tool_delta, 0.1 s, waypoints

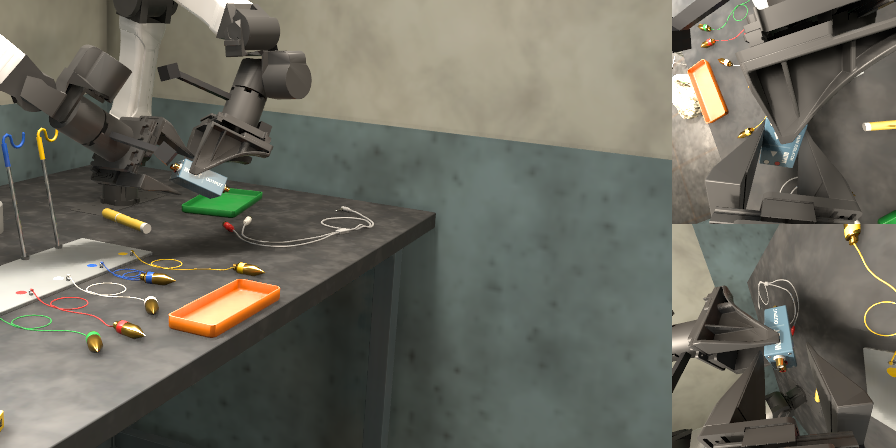R -210 286 1356, 55 53 65, -26 84 -47, 56. L -199 282 1366, -26 84 -47, -45 32 83, 45. Camera 413, 1 25 97, 100 -6 0

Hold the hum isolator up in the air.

R501499500500500500500 L500503501499500502490
